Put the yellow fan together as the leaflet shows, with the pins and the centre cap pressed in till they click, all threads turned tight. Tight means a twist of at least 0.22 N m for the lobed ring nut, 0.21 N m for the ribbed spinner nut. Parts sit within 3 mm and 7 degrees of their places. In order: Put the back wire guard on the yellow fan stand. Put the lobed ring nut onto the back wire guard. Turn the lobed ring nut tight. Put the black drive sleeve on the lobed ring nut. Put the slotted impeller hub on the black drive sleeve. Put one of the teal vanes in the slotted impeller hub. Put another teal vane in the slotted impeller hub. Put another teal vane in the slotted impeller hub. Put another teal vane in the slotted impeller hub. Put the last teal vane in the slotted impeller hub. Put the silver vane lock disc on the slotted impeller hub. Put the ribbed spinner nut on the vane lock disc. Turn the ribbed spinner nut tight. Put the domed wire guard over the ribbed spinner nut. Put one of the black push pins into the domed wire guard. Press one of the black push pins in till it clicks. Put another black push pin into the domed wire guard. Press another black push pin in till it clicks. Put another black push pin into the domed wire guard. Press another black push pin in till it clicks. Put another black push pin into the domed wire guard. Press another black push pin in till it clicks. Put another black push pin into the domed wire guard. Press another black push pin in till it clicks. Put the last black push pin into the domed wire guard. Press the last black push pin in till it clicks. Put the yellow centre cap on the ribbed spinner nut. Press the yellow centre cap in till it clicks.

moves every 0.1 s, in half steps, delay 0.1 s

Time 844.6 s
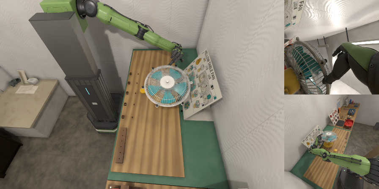C552 R536656429441513420539418458059t516496624i515596626m507544574r490541566e489636492

Rt493515501
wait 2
R500498502502500502500
R500500506504500502500
R500504510506500500500
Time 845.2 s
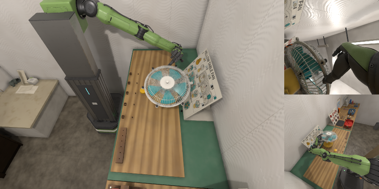C552 R536655428442513420539418458058t515497624i515596626m507544574r490541566e489636491

R499506512506500500500t493514501
R499508514506500500500
R499510516508500500500t492514501
R499510516508498498500t492514500
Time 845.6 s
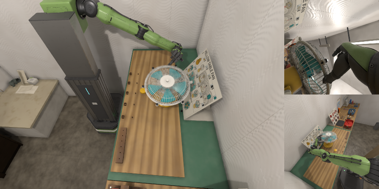C552 R537658431442516420539419455057t515498625i515596626m507544574r490541566e489636493

R501510516508498498500t492513500
R499512516508500498500
R499512518508500496500t492512500
R499512516506500496500
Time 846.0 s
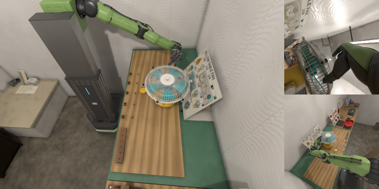C552 R537661434443521421538421451057t515498625i515596626m507544574r490541566e489636495

R499510514506498496500
R499510514506498496500t492512500
R497508514506498496500
R497508512506498496500
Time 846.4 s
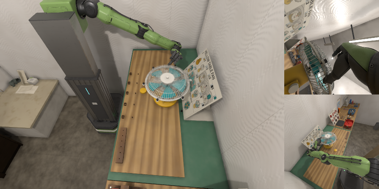C552 R537665437444527421535422448058t515497624i515596626m507544574r490541566e489637497

R498508510
R498506510504500498500
R498504508504500496500
R500502506
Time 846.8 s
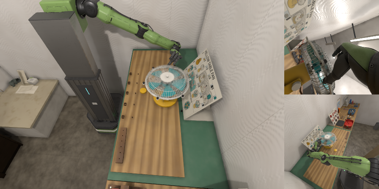C552 R537668439446530422534422447058t515497624i515596626m507544574r490541566e489637498

R500502506502500498500
R500502506502500498500
R500502506502500498500t493513501
R500502506502500498500
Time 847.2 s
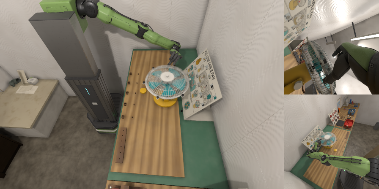C552 R537669440447532422532422446056t514499624i515596626m507544574r490541566e489637499

R500504508504500498500t494510501
R499506514506500498500t495508500
R501504518508500500500
R505504522510500504500t498503500
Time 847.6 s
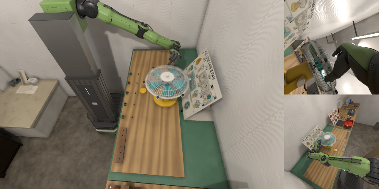C552 R537671442447534422531423445051t512504625i515596626m507544574r490541566e489637500

R505506522512500507500t502497500
R505506520510500504500t505492500
R503502516508502504500t505491500
R501500510t504493499
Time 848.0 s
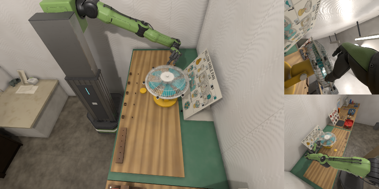C552 R538672447446538425533428439053t512502625i515596626m507544574r490541566e490636502

hold
R500500500500500500500
hold
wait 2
R501500510506502502500t500509500i500493500
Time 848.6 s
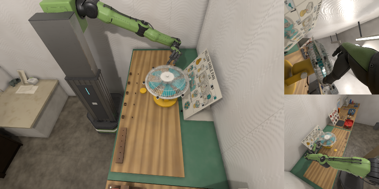C552 R538672448445539426534429438058t515497624i515596626m507544574r490541566e490636503

R505498522512502507500t500513500i500489500
R510494537519502511500t500513500i500490500
R514492543523500517500t500512500i500490500
R521480525519496523500t500511500i500489500
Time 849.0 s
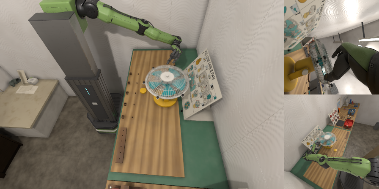C552 R539672452443542430536436432042t515508624i515587626m507544574r490541566e491633505

R526468497511490525500t500510500i500489500
R530458461499486526500t500509500i500488500
R531452439487482525500t500508500i500488500
R533448434481482525500t500508500i500493500
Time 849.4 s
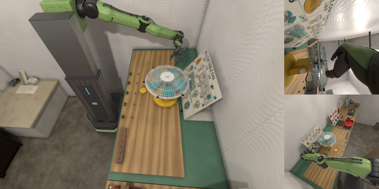C552 R544665452439537429551449430024t515520624i515574626m507544574r490541566e493629505

R533446440481482525500t500503499i500493498
R533442446479484525500t502518495i503479493m500500498r500500498
R530442451479486525500t500501499i500496499m499500500r500499500
R530442455479486525500t501514496i502488496m500500498r500500498
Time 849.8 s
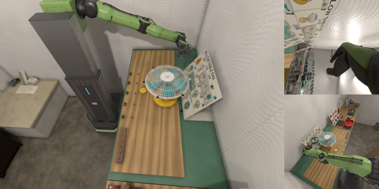C552 R551653439444514418568452445008t515529623i516561624m507544574r490541566e493628498

R532440460477488527500t499493503i498512504m500500501r500500501
R532438468477488527500
R531440472477490527500i498511503
R529440477477490527500
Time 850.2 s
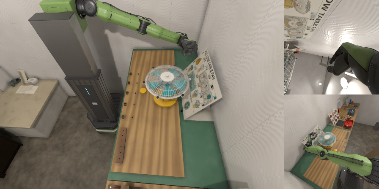C552 R558639430451490413581458459006t515532624i516561625m506544574r490541566e494626491

R529442479477492527500t500499500
R529442483475494525500
R529444487475496525500
R528448493477496525500
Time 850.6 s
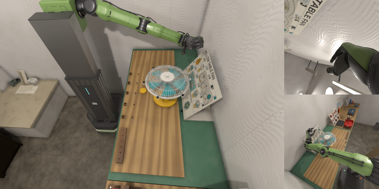C552 R564627426459469414589468469011t515528625i515565625m507544574r490541566e494623486

R524454497481496521500
R516466499485496515500
R512474499489498511500
R506488500494500508500
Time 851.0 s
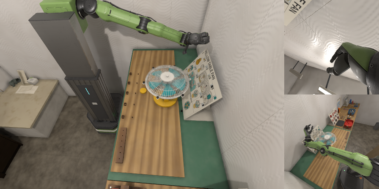C552 R571615425469448420595479476011t515528624i515565625m507544574r490541566e494620484

R502498500
hold
hold
hold
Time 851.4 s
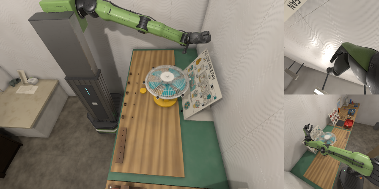C552 R572613425471445422596482477011t515528624i515565625m507544574r490541566e494619483

B495500500
B487500499
B478500498
B469500497
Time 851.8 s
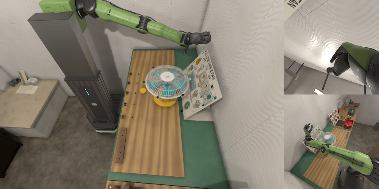C552 R571613422471445422596482477011t515528624i515565625m507544574r490541566e494619481

B460500496
B453500495
B446500495
B440500494
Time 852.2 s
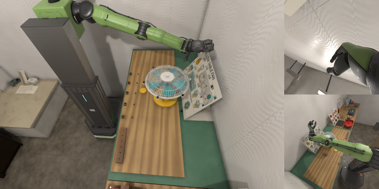C552 R569613402470445422595482476011t515528624i515565625m507544574r490541566e493619464

B436500494
B433501493
B430501493
B429500495
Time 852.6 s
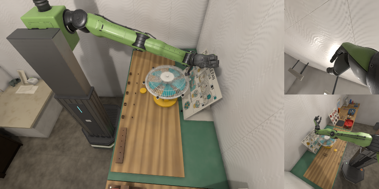C552 R566613370468445423595482474011t515528624i515565625m507544574r490541566e491619434

B430500496
B431500494
B434501493
B438501494
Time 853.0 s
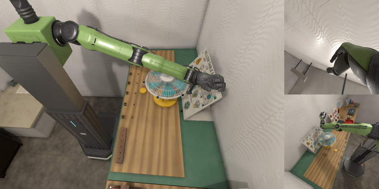C552 R562613341467445423594482473011t515528624i515565625m507544574r490541566e488619402

B443500495
B449500497
B456500496
B464500496
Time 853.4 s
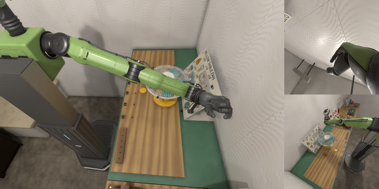C552 R558613310466445424594482471011t515528624i515565625m507544574r490541566e485619376

B472500497
B481500498
B490500499
B497500495
